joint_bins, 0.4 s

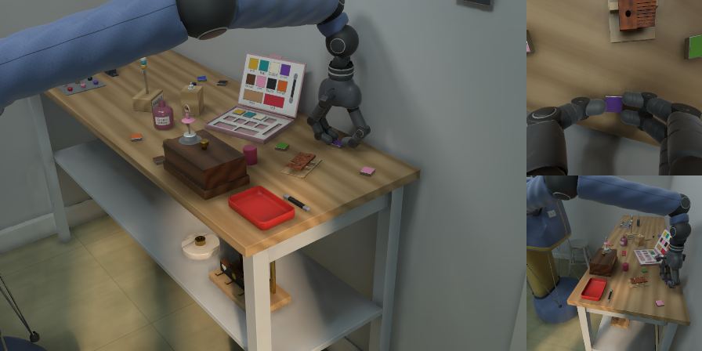R joints 111 30 -128 64 -73 28 15, 971 -388 8, 0 1 -100, -29 96 1, 21, tips 0 -23 158, 15 21 159, -15 21 160. Torso joints 490. Base. Camera 12 -1457 717, 49 72 -49, 82 -58 -3

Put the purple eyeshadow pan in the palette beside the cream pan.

130 129 129 130 128 126 129 10 128 130 128 128 126 128 128 126 128 128 128 128 128
